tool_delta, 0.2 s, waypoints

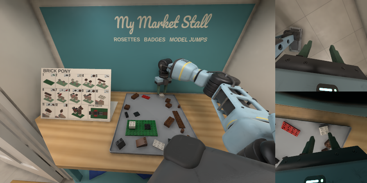R 184 365 604, 2 100 0, 95 -2 30, 45. L -92 1025 -413, 23 95 -22, -71 0 -70, 60. Base. Head -45 31. Camera 1285, 0 52 86, 100 0 0

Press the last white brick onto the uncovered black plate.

R506510508500500500500 L500500500 B500500500
